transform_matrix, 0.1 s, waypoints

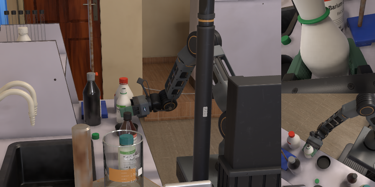R 408 374 59, 1 99 -16, 100 0 2, 57. Camera -1371 528 721, 94 -12 -32, -13 -99 -1
matrix: -0.017 1.000 0.006 0.408 0.158 -0.003 0.987 0.374 0.987 0.017 -0.158 0.059; gripper: 0.057

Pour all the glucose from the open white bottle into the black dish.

matrix: -0.104 0.995 0.010 0.407 0.149 0.005 0.989 0.374 0.983 0.104 -0.149 0.076; gripper: 0.047
